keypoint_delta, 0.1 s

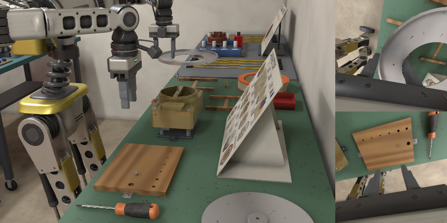R -112 317 920, -1 100 0, -23 0 -97, 46. L -22 325 1478, -1 100 1, 97 1 -22, 54. Base. Camera 529, -1 36 93, 100 4 0

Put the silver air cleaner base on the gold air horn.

R500500499499500501499500501 L491479452485499502517501495 B500500500
